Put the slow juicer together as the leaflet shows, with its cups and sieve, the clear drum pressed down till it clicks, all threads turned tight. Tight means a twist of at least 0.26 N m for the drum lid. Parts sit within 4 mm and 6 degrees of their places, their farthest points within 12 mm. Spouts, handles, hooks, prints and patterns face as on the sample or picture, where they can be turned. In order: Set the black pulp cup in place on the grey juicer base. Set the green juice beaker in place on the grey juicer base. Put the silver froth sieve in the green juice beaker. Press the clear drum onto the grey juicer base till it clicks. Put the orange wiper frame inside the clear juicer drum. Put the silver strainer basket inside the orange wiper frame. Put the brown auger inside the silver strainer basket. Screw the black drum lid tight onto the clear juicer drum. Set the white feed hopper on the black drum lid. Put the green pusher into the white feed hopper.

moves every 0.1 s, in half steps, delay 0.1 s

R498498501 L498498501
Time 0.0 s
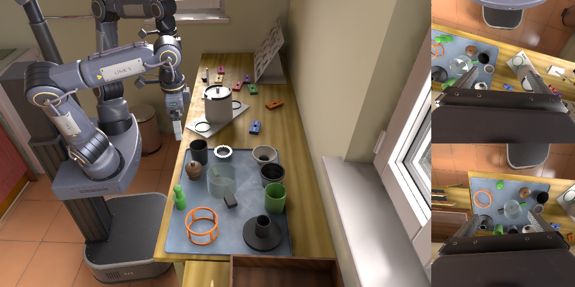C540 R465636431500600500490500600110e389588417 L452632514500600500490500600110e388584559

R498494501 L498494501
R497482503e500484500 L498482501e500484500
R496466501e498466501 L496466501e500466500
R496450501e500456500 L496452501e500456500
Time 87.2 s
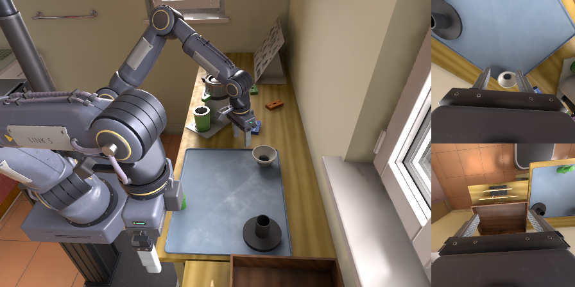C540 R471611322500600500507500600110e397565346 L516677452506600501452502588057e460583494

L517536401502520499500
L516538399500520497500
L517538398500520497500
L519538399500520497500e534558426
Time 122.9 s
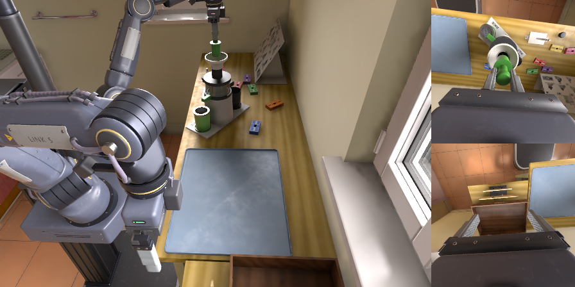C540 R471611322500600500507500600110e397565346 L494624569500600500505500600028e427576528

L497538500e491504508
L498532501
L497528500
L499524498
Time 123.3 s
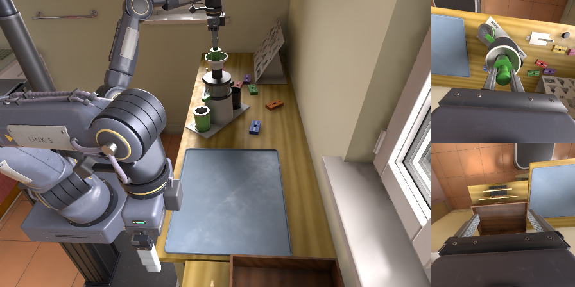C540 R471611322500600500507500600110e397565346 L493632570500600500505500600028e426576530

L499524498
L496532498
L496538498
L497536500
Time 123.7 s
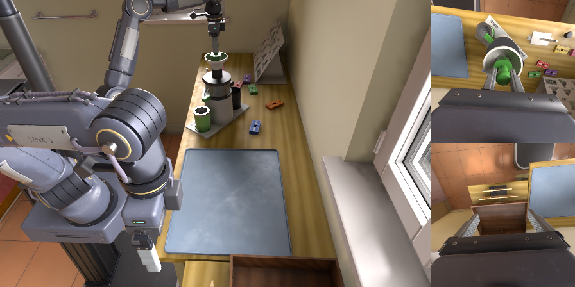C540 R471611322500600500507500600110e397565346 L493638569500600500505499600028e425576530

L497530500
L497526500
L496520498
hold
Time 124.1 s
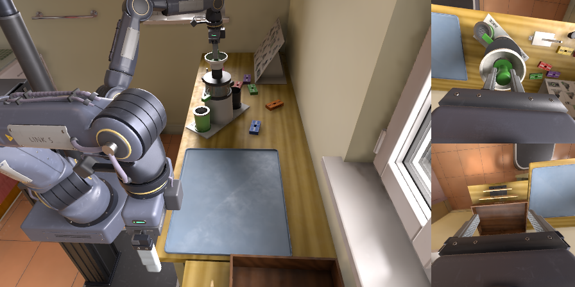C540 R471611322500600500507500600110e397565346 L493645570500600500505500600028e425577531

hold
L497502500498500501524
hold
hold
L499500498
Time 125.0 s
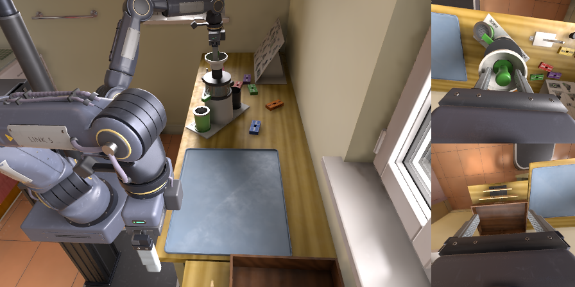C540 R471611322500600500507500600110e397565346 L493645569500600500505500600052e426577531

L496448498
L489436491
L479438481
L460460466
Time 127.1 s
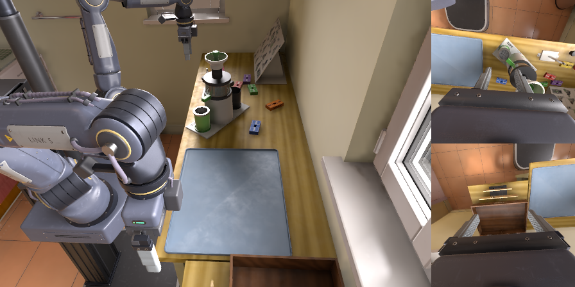C540 R471611322500600500507500600110e397565346 L465630544500600500505500600052e397561508

done
